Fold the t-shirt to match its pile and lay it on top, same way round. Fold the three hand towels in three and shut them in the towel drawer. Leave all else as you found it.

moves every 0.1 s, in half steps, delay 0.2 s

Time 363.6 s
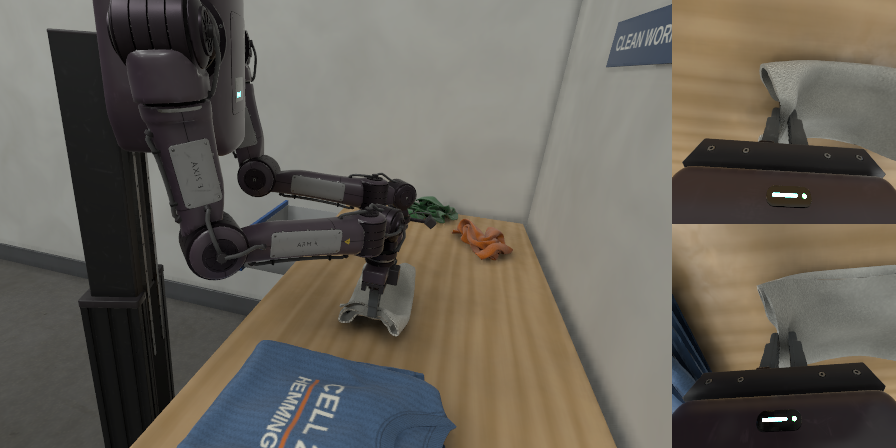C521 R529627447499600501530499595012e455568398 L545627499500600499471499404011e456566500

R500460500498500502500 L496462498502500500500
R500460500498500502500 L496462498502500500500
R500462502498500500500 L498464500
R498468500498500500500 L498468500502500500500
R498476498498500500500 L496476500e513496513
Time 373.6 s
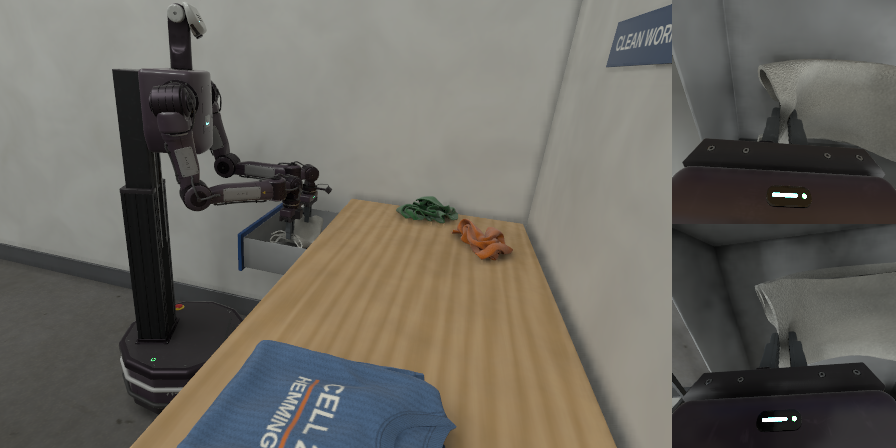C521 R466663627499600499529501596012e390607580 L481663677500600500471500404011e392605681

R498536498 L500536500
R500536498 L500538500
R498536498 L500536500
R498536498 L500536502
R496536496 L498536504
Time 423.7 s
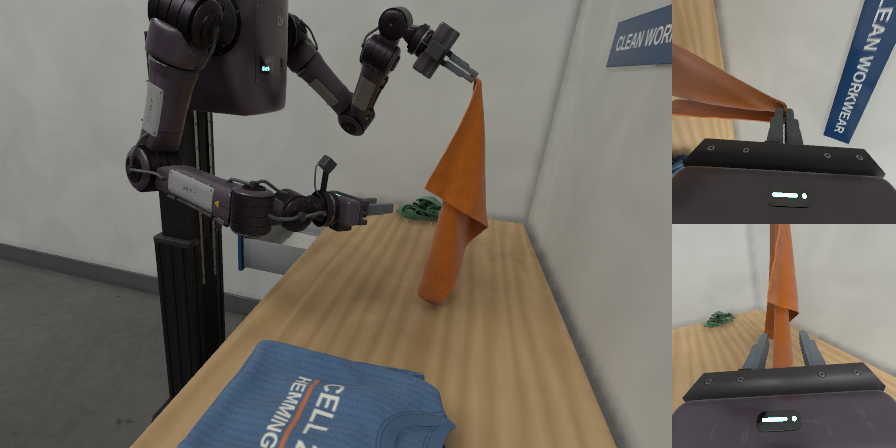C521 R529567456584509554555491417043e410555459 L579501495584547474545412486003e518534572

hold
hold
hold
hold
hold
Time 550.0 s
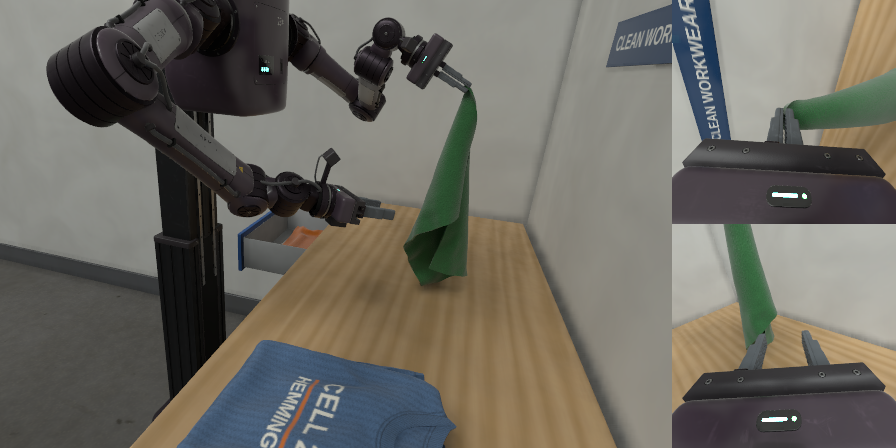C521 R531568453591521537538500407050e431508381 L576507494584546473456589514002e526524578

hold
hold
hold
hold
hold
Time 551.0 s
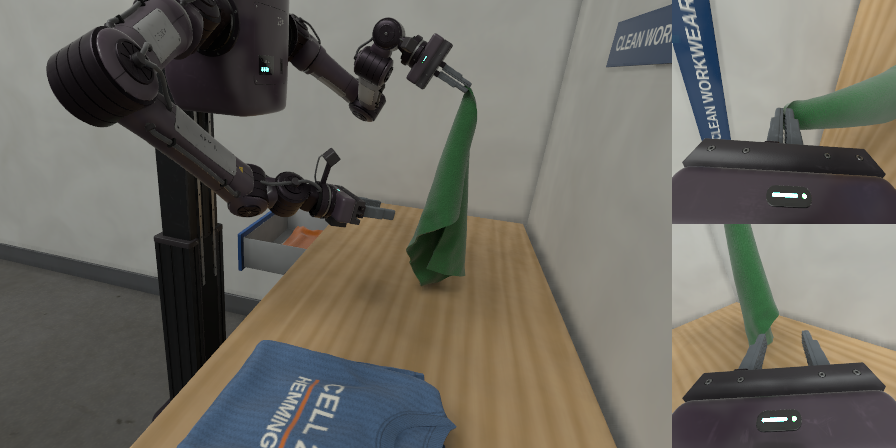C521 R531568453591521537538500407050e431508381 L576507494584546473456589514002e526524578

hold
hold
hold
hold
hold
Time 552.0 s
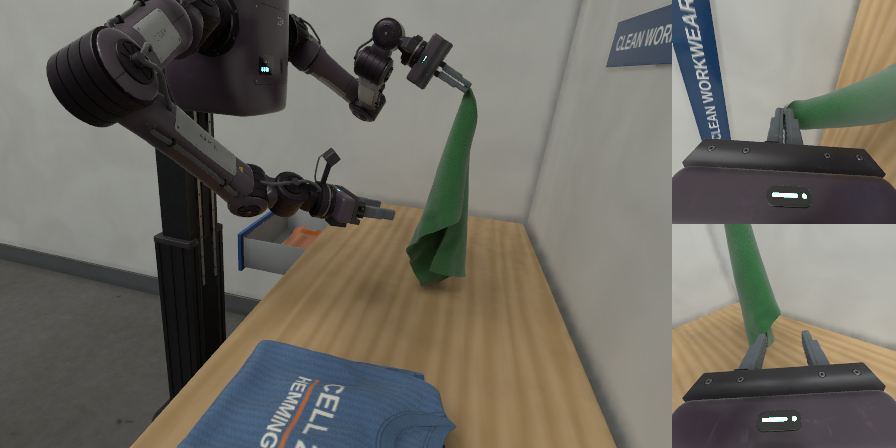C521 R531568453591521537538500407050e431508381 L576507494584546473456589514002e526524578

hold
hold
hold
hold
hold
hold
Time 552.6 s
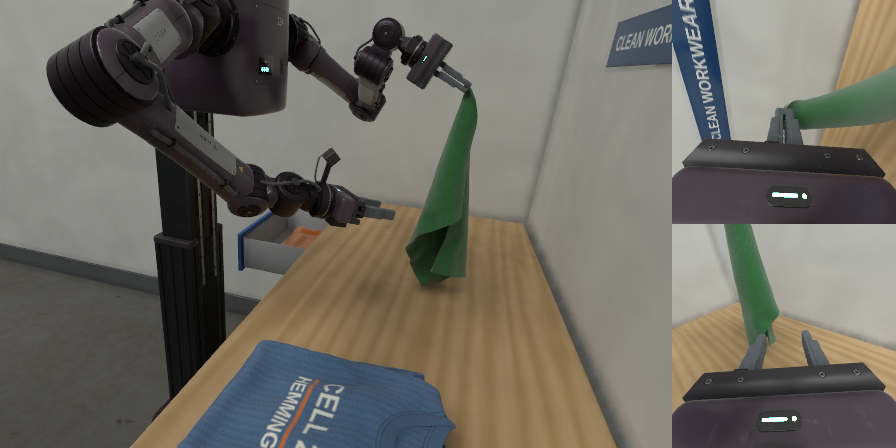C521 R531568453591521537538500407050e431508381 L576507494584546473456589514002e526524578

hold
hold
hold
hold
hold
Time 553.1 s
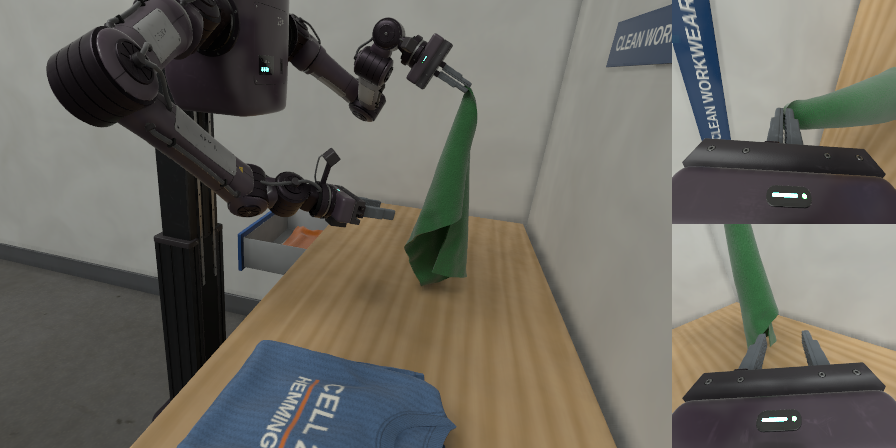C521 R531568453591521537538500407050e431508381 L576507494584546473456589514002e526524578

hold
hold
hold
hold
hold
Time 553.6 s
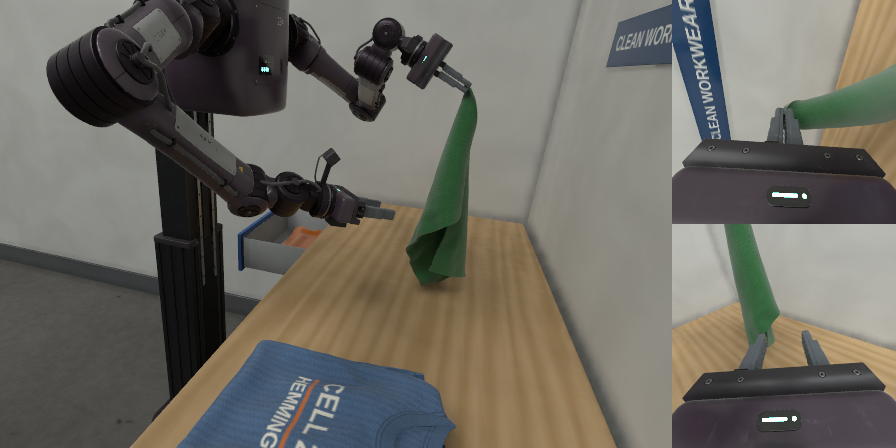C521 R531568453591521537538500407050e431508381 L576507494584546473456589514002e526524578

hold
hold
hold
hold
hold
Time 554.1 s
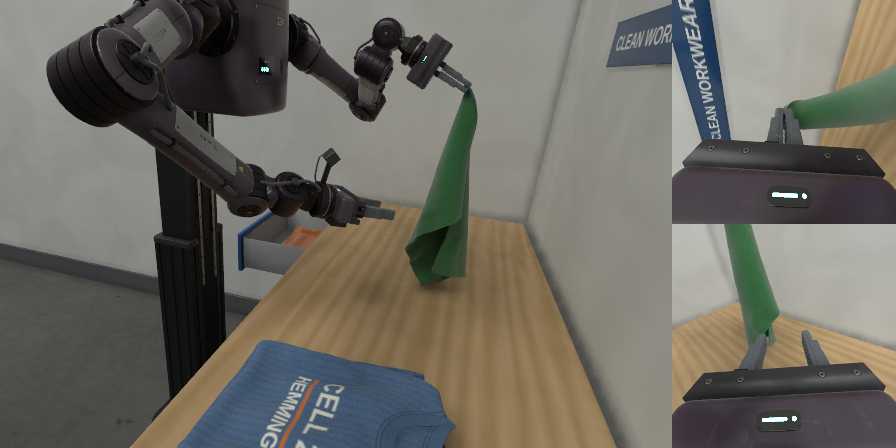C521 R531568453591521537538500407050e431508381 L576507494584546473456589514002e526524578

hold
hold
hold
hold
L497494503510504497500
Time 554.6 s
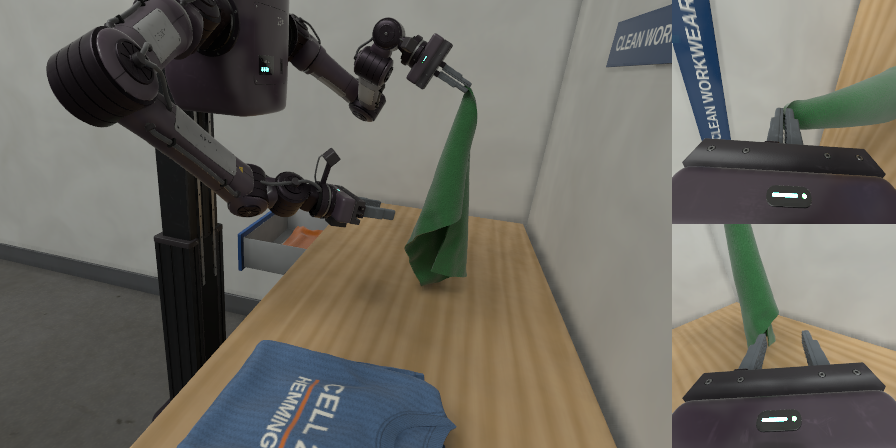C521 R531568453591521537538500407050e431508381 L576507494584546473456589514002e526524578

L499490503517510493500
L501486504524514490500
L501484504530514488500
L503484503532516488500
L503484503532518488500
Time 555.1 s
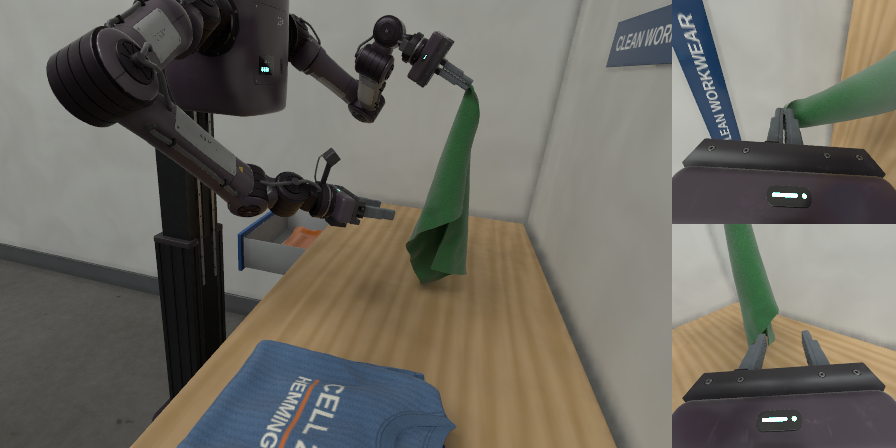C521 R531568453591521537538500407050e431508381 L576505494585546473462588530002e525525577

L503484503532516488500
L503484503532516488500
L503486503532516488500e496508489
L503488501532516488500e496508489
L503488503532516488500e494512489
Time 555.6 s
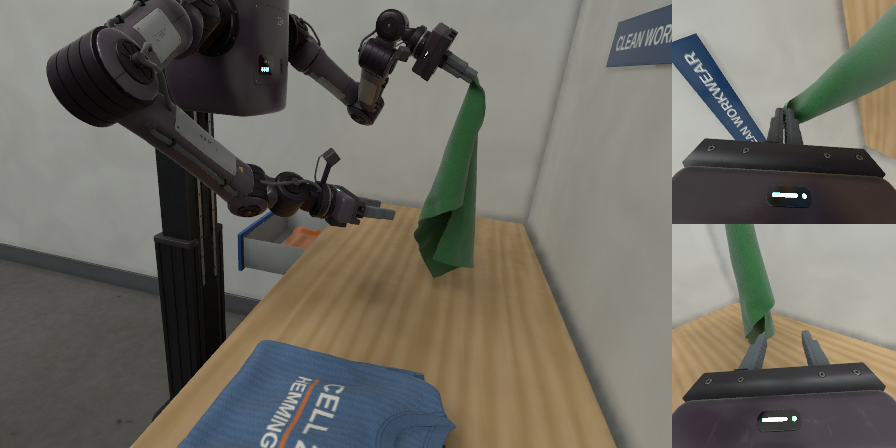C521 R531568453591521537538500407050e431508381 L578501494585545473479577561002e525527576

L503490503530518488500e492516488
L503490503530518488500e491516486
L503490503532516488500e490516489
L505494503531516486500e489516491
L505494503531516486500
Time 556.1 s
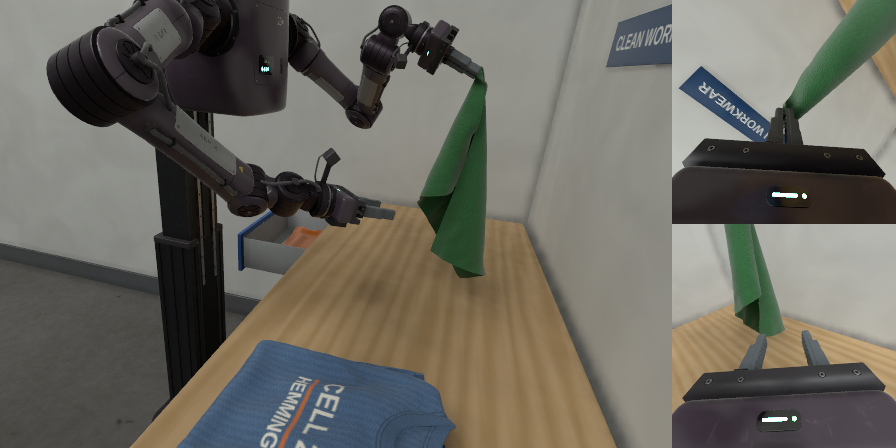C521 R531568453591521537538500407050e431508381 L580499494586543473498556583002e523529574

L504496505532516488500
L503496503532516488500
L505496503531516486500e474532483
L506496504531516486500
L506496504532516488500e472532479
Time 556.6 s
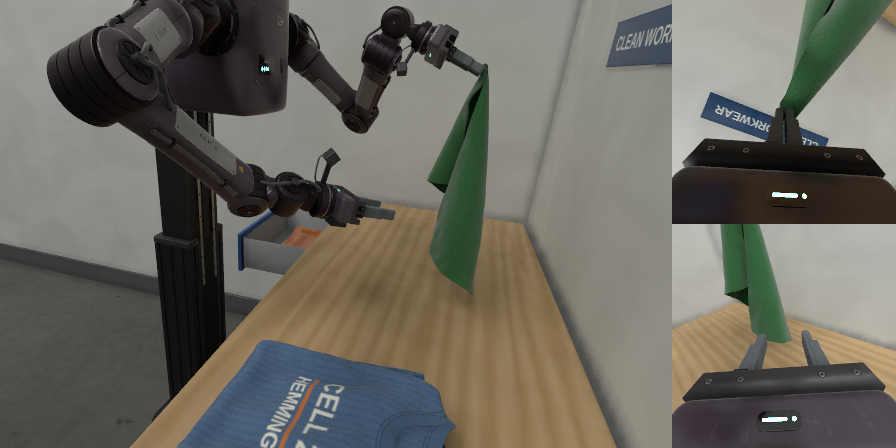C521 R531568453591521537538500407050e431508381 L582497494587541473517527595002e521533572

L505496503532516488500
L505498503529518486500
L508496504529518486500e476522478
L508496504532516488500
L506496504532516488500e487512479
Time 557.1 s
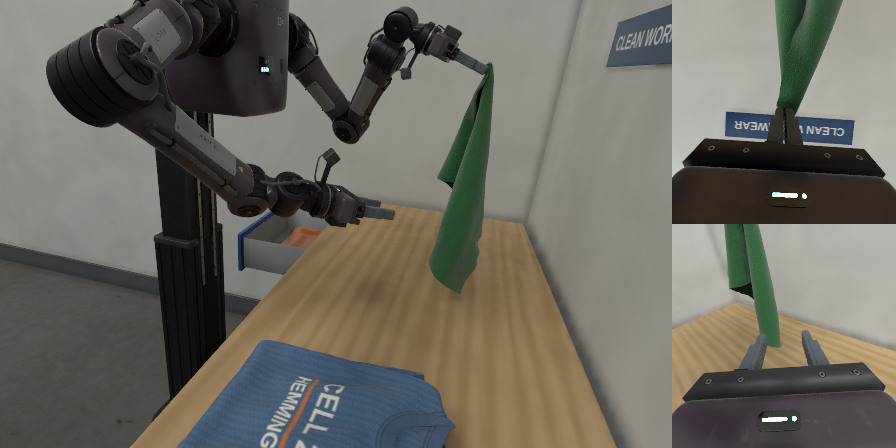C521 R531568453591521537538500407050e431508381 L584497494587539470534495594002e514540568

L506498504532516488500
L507498502531516486500
L507496502531516486500
L506496504530516488500
L505498503530518488500e500500468
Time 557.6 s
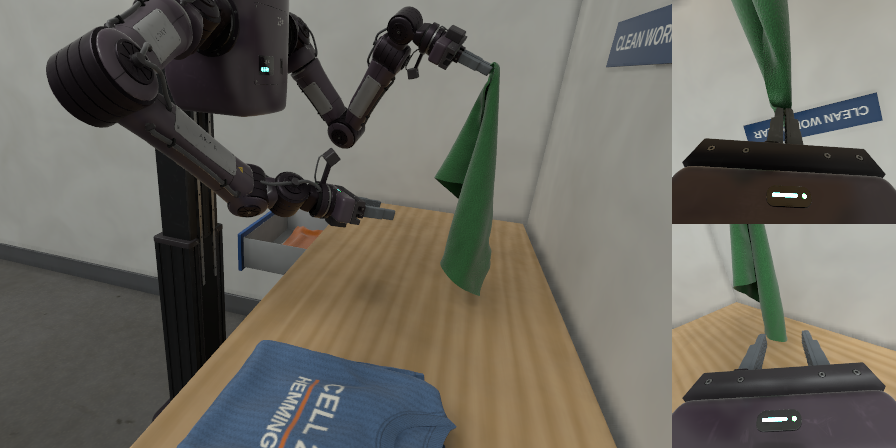C521 R531568453591521537538500407050e431508381 L587497494587538469545463581002e511543565

L507498502532518488500
L508498504534518487500
L504498501532516488500e517490486
L504496501532516488500
L505498503532516488500e524478496
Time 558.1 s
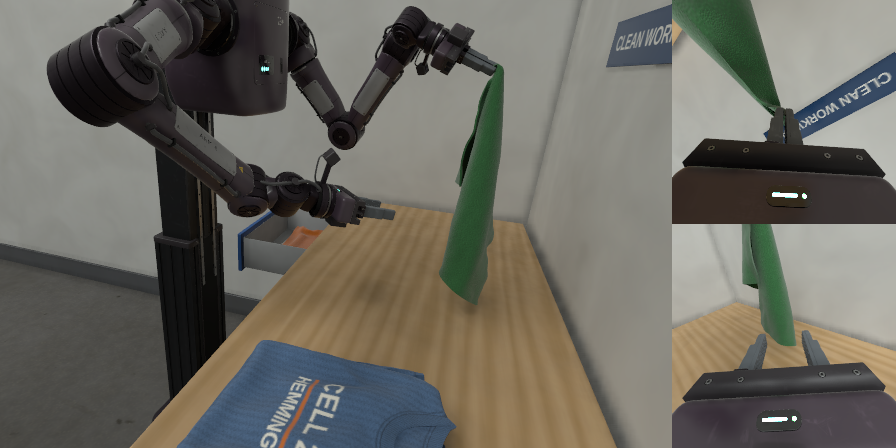C521 R531568453591521537538500407050e431508381 L589496494587537466550436558002e511544559

L504498501532516488500
L505498503532516488500e532468515
L504498501530518488500e539462529
L504498499530520488500e543458547
L504500499529522486500e535450562
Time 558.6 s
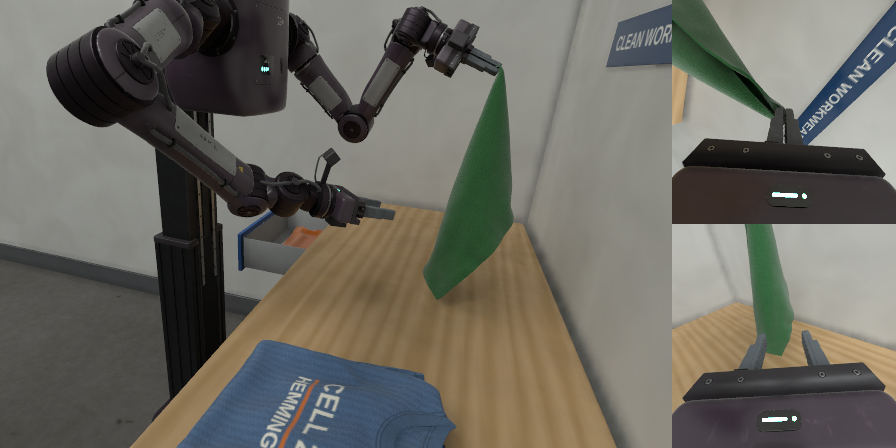C521 R531568453591521537538500407050e431508381 L591496494586537465547417528002e517538559

L503504501525520488500e526448576
L499524503515512493500e511458587
L497548503e494466592
L497556503e486470587
L497550503e486472568
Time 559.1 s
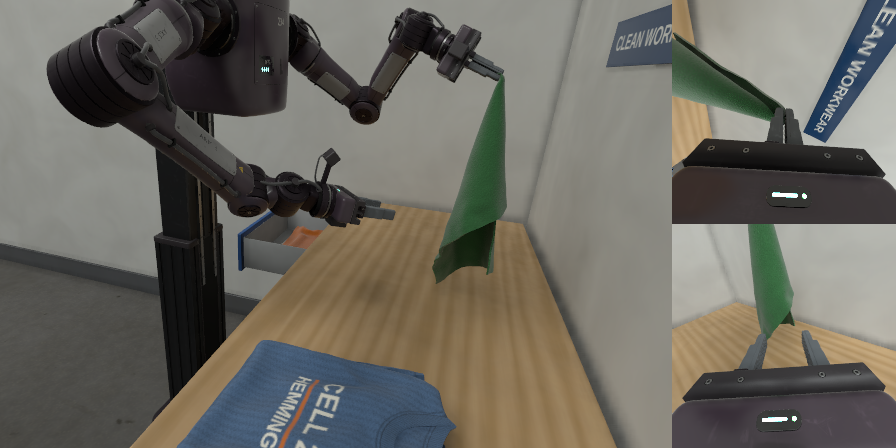C521 R531568453591521537538500407050e431508381 L592501493584538460542409503002e525526577

L496530501e491482537
L496508501e497492511
hold
hold
hold
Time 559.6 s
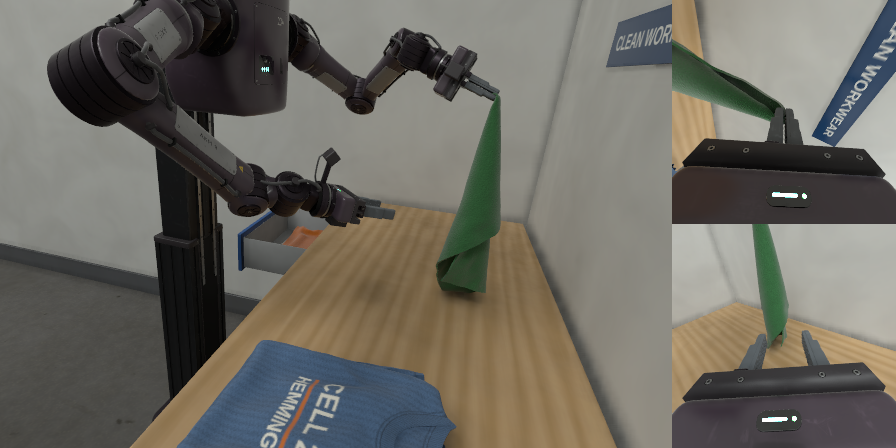C521 R531568453591521537538500407050e431508381 L592510493583537460542409503002e522521592

hold
hold
L497498503502500499500
hold
hold
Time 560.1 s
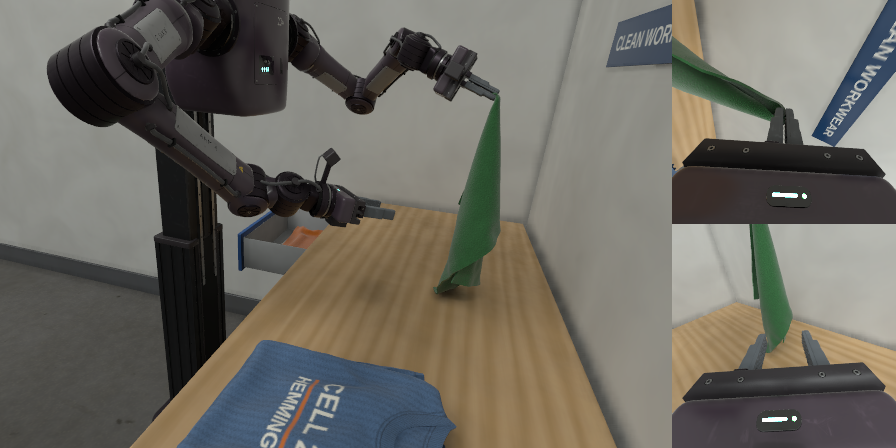C521 R531568453591521537538500407050e431508381 L592510493584538460542409503002e522521592

hold
hold
hold
hold
hold
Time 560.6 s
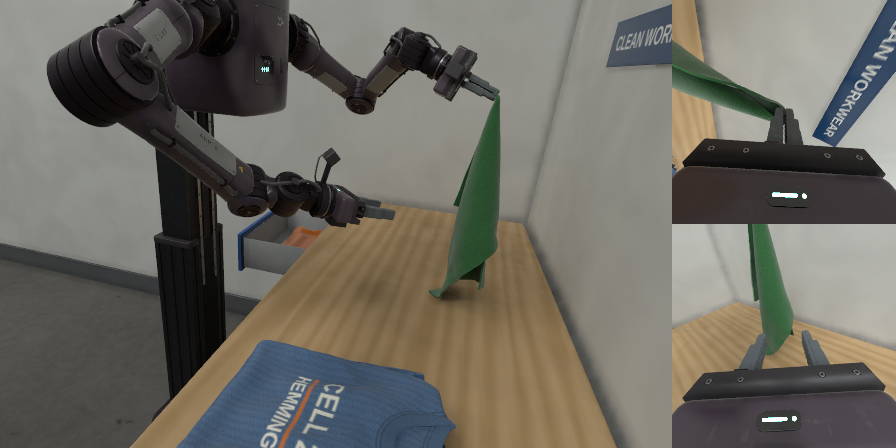C521 R531568453591521537538500407050e431508381 L592510493584538460542409502002e522521591

hold
hold
hold
hold
hold
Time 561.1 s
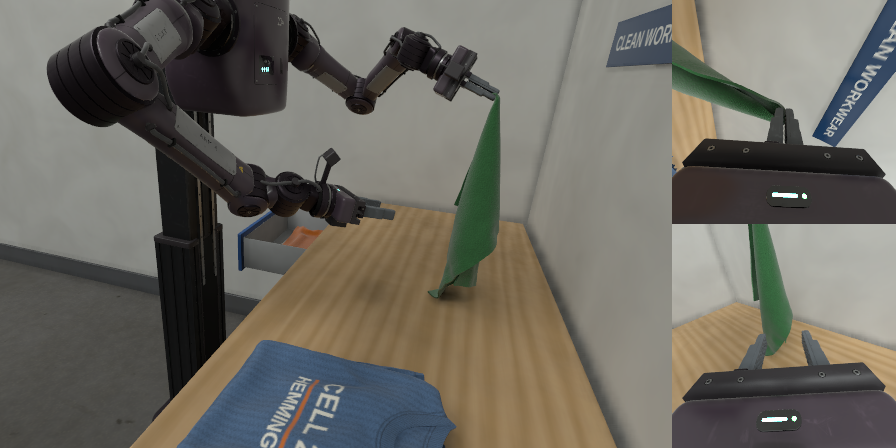C521 R531568453591521537538500407050e431508381 L592510493584538460542409502002e522521591

hold
hold
hold
hold
hold
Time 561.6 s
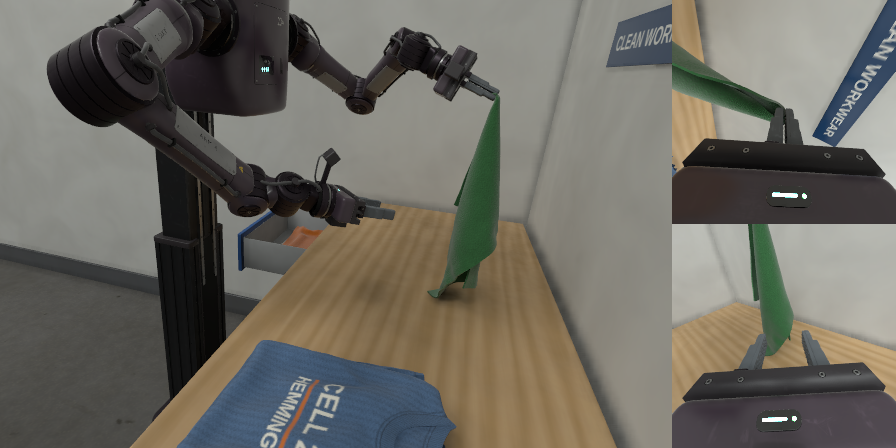C521 R531568453591521537538500407050e431508381 L592510493584538460542409502002e522521591

hold
hold
hold
hold
hold
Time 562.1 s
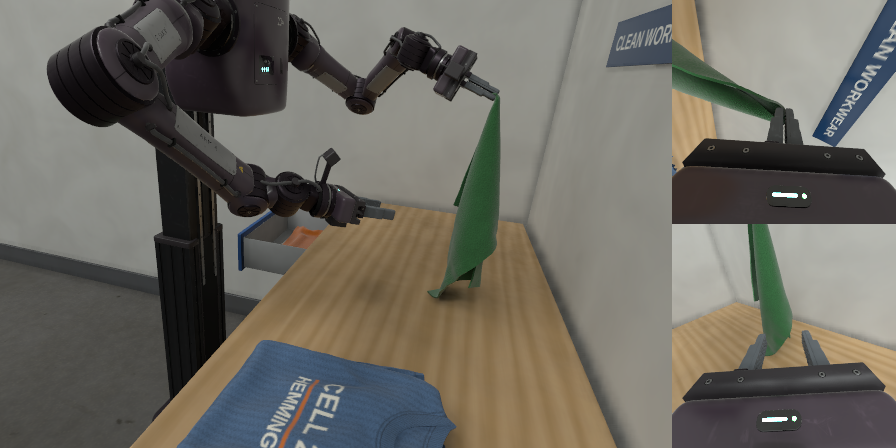C521 R531568453591521537538500407050e431508381 L592510493584538460542409502002e522521591

hold
hold
hold
hold
hold
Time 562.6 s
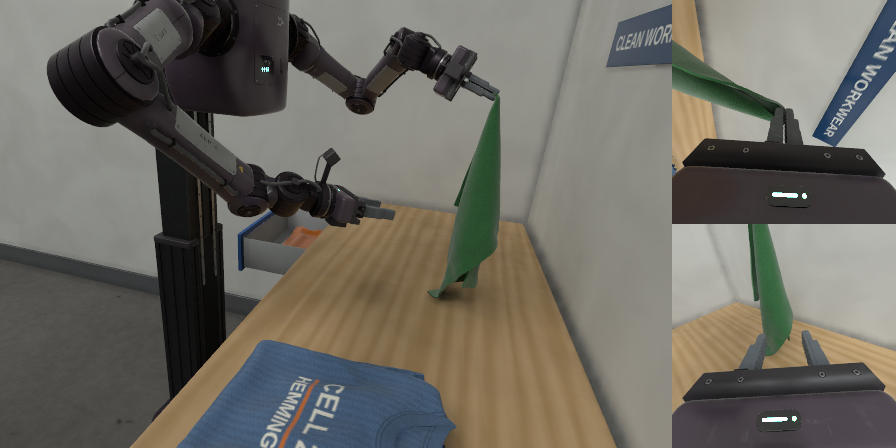C521 R531568453591521537538500407050e431508381 L592510493584538460542409502002e522521591

hold
hold
hold
hold
hold
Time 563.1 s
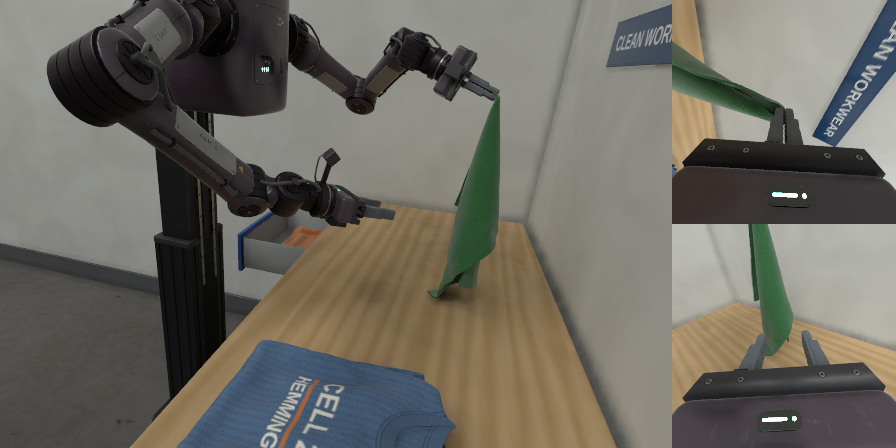C521 R531568453591521537538500407050e431508381 L592510493584538460542409502002e522521591

hold
hold
hold
hold
hold
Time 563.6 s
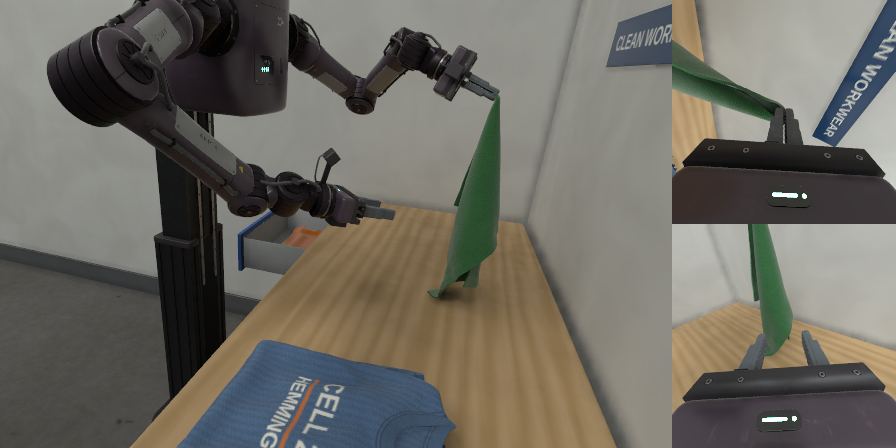C521 R531568453591521537538500407050e431508381 L592510493584538460542409502002e522521591

hold
hold
hold
R505500515500502500492
R514500531500506500500
R524500543500510500500 L499498503
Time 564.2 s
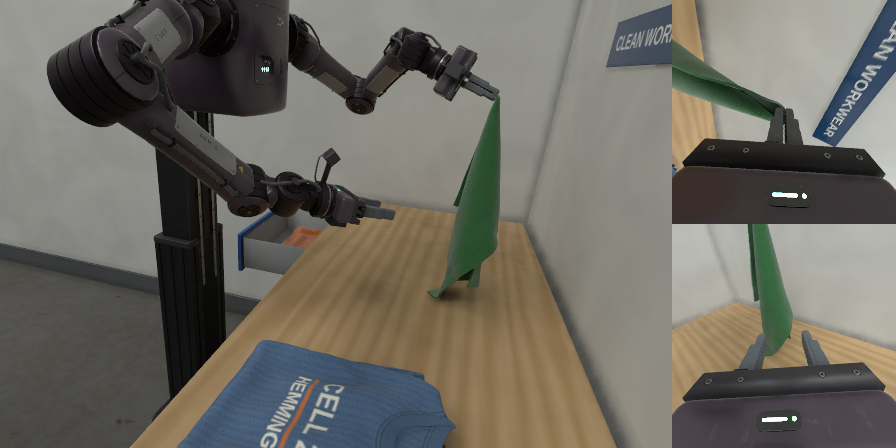C521 R531568453591521537538500407050e431508381 L592510493584538460542409502002e522521591

R529502552498510501500
R534502554498510501492
R534502552501512502500
R533502550501512502492e552546538
R534500548500512500500e553544542
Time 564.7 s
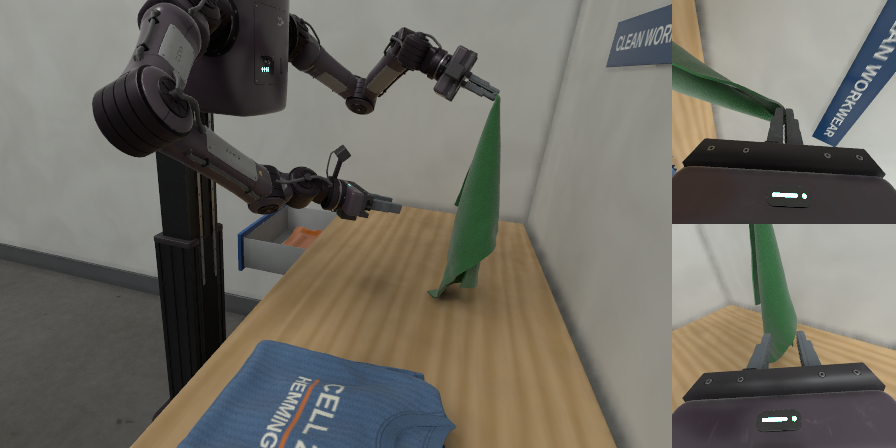C521 R538569464593521529530500405034e440519386 L592510494584538460542409502002e522521591

R534502548500512500496e549544547
R536502547500510500500
R536504547498510501500
R536504545498512501500
R536504545501512502500
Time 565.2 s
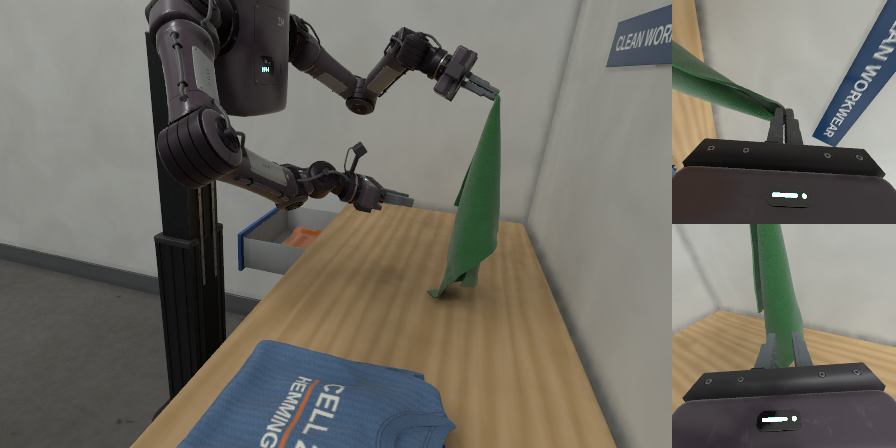C521 R549570478596522519520500402022e453532398 L592510494584538460542409503002e522521591

R538502545501510502500e541524560
R539502542500510500500e542520560
R542504539500510500500e537518564
R542506539501510502500e534516565
R541504537501510502500
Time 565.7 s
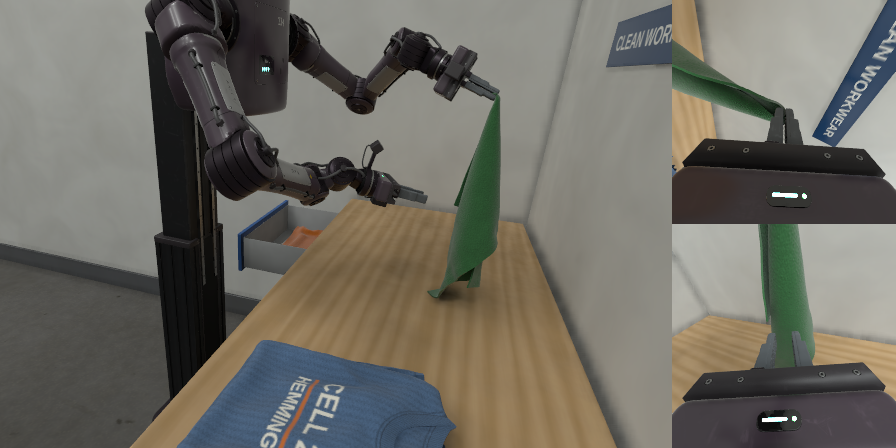C521 R560571490597522509509500400022e464540415 L592510494584538460542409503002e522521591

R541504535501510502500
R539504529501510502500
R530504522500506500500
R519502515500504500500
R509500508
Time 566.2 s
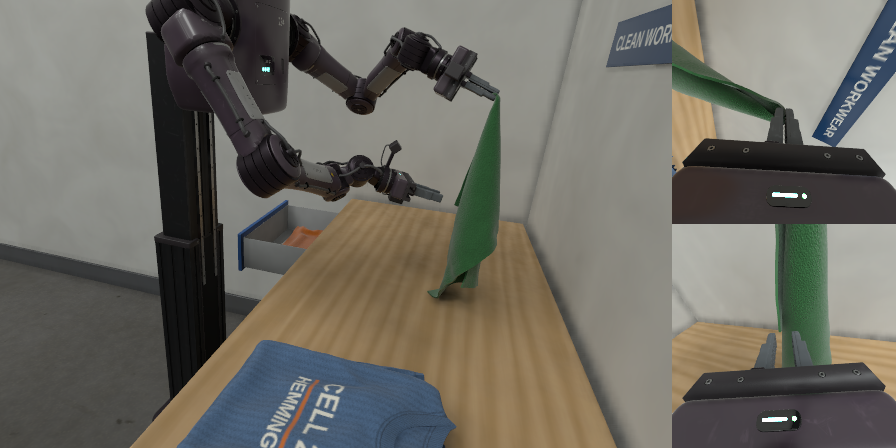C521 R573573500597524499499500400022e472544433 L593510494584538460542409503002e522521591

hold
hold
hold
hold
hold
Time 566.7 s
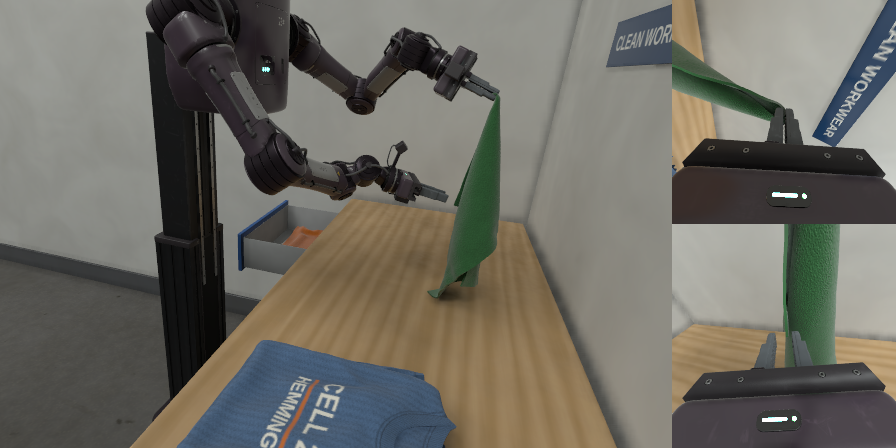C521 R576574503597524498497500400022e473544438 L592510494584538460542409503002e522521591

R495498497
R494498496
hold
R497498497
hold
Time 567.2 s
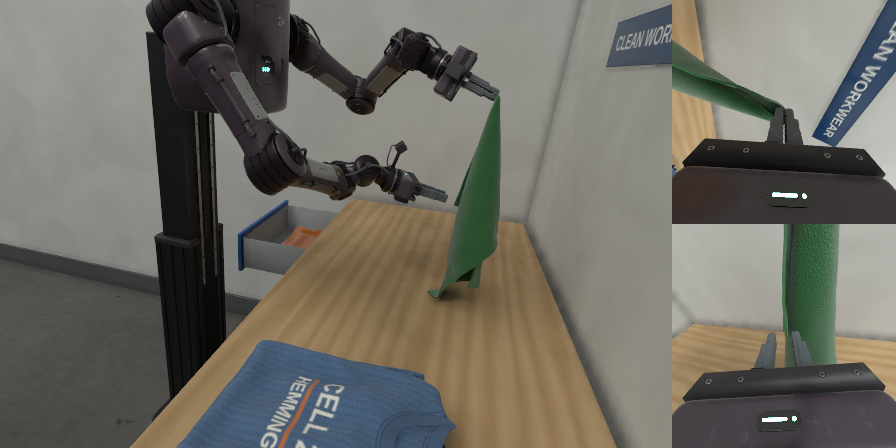C521 R576574503597524498498500400022e473544437 L593510494584538460542409503002e522521591

hold
hold
hold
hold
hold
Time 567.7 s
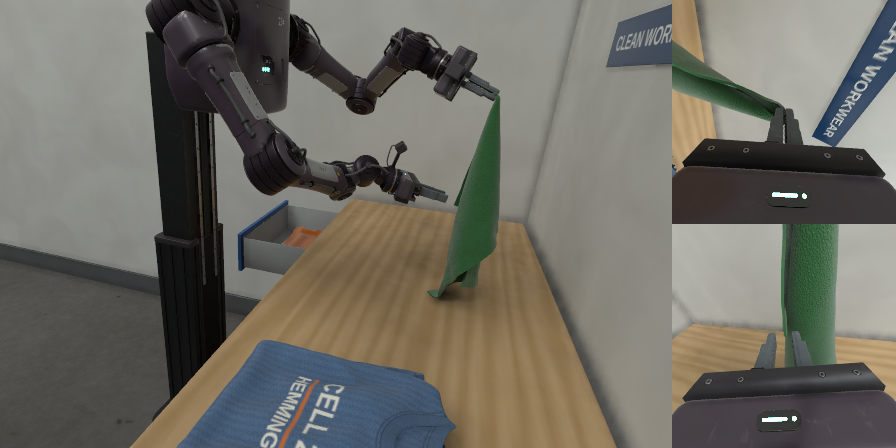C521 R576574502597524498498500400022e473544437 L593510494584538460542409503002e522521591

hold
R504500499
R510502499
R516502499
R521502500
R523504501498500501500
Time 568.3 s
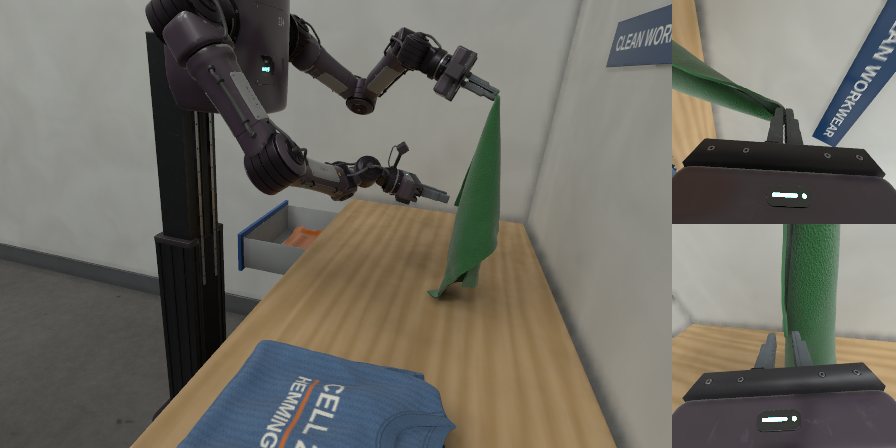C521 R577574502597524498498500400022e474544438 L592510494584538460542409503002e522521591

R523504501e515492514
R521502500e514492512
R519502500e511494513
R514502498
R508500499
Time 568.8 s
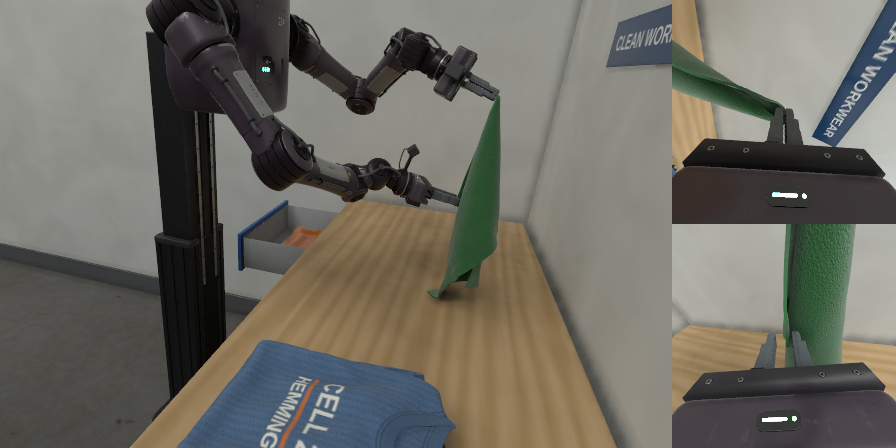C521 R584576503597524497497499400022e476543441 L593510494584538460542409503002e522521591

R502498499
R499498498
hold
hold
hold
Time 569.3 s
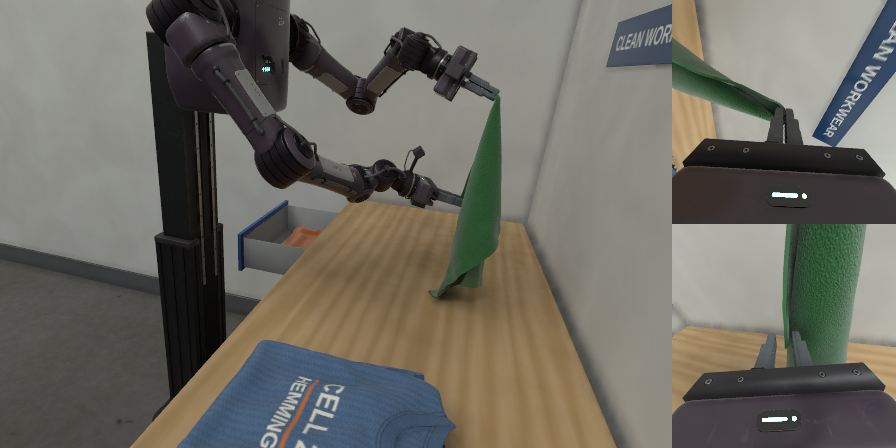C521 R587576503597524497497499400022e477542443 L592510494584538460542409503002e522521591

hold
R496498499500502500497
R496498499500502500496
hold
hold
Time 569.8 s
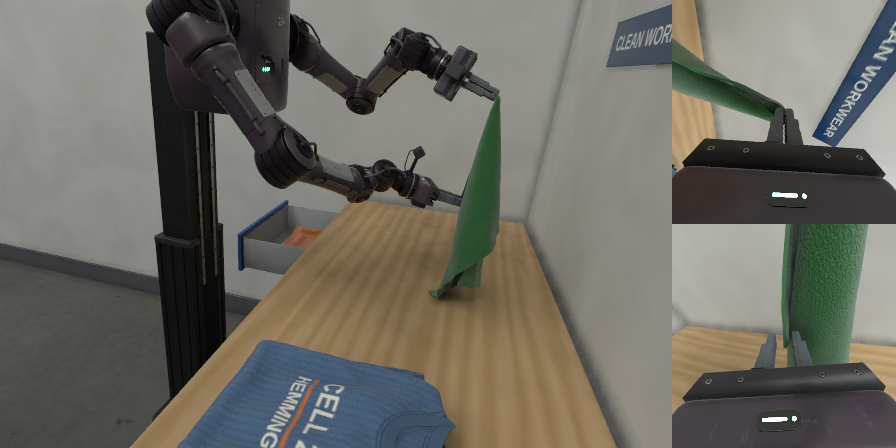C521 R587576503597525497497499400022e477542443 L593510494584538460542409503002e522521591

hold
R497498497502500499497
hold
R497498499500500500497
hold
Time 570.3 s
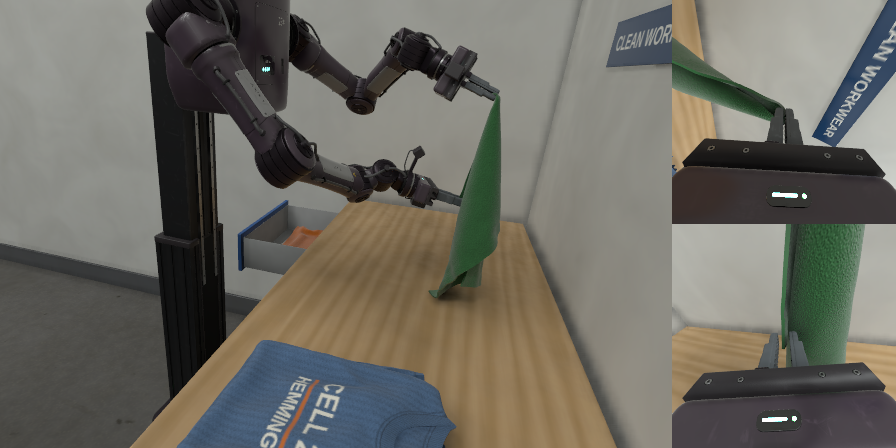C521 R587576503597525497497500400015e477542443 L593510494584538460542409503002e522521591

R497496499499500498497
hold
R496498499500500500497
hold
hold
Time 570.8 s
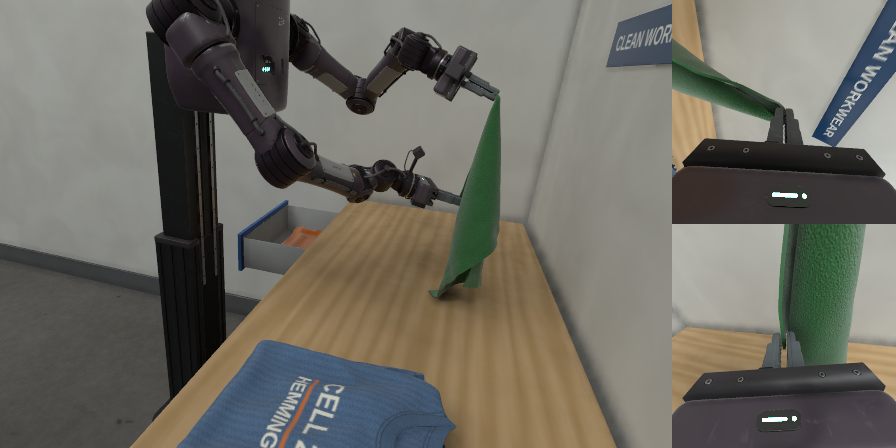C521 R587576503597524497497500400008e477542443 L593510494584538460542409503002e522521591

hold
hold
R497498499500500500496
hold
hold
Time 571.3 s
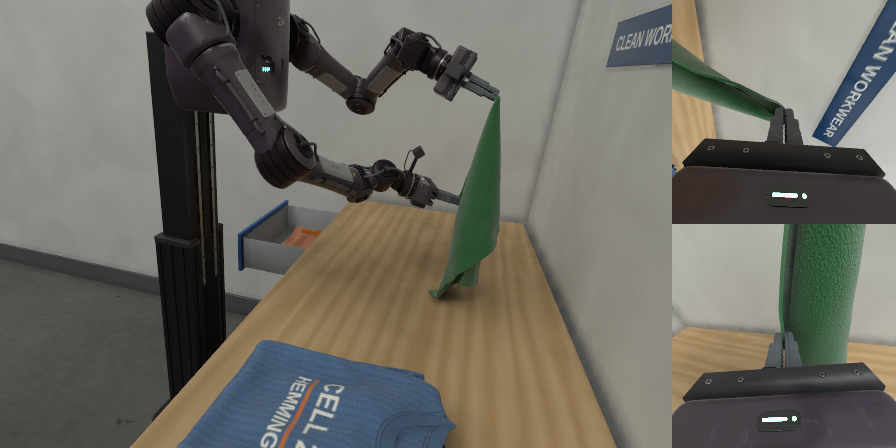C521 R587576503597524497497500400003e477542443 L593510494584538460542409503002e522521591

R497498497500500500508
hold
hold
hold
hold
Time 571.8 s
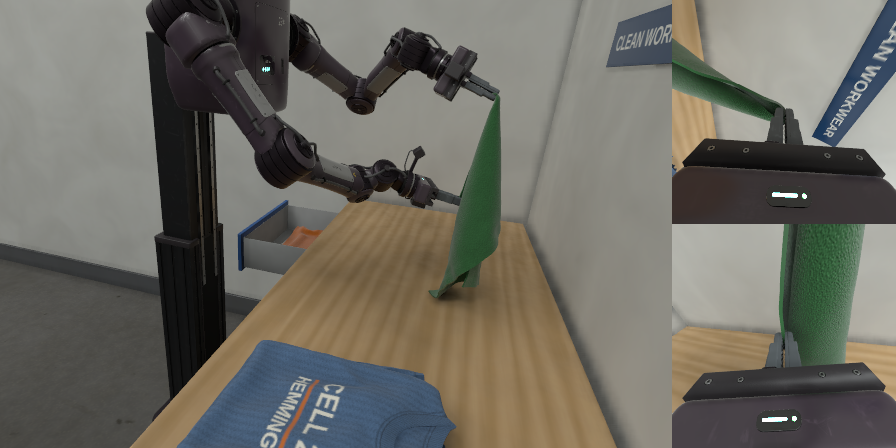C521 R587577503597525497497500400002e477542443 L593510494584538460542409503002e522521591

hold
hold
R497496499500500500492
hold
hold
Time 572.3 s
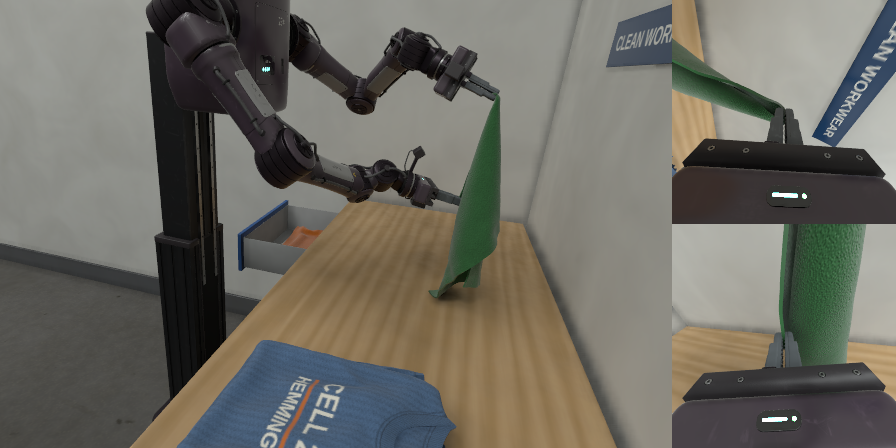C521 R587576503597525497497500400003e477542443 L593510494584538460542409503002e522521591

R496498499
hold
hold
hold
hold
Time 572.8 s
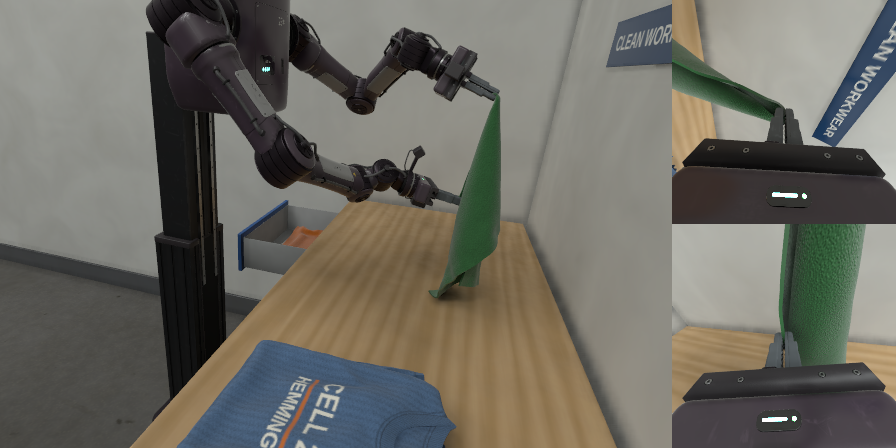C521 R587576503597525497497500400002e477542443 L593510494584538460542409503002e522521591

hold
hold
hold
hold
hold
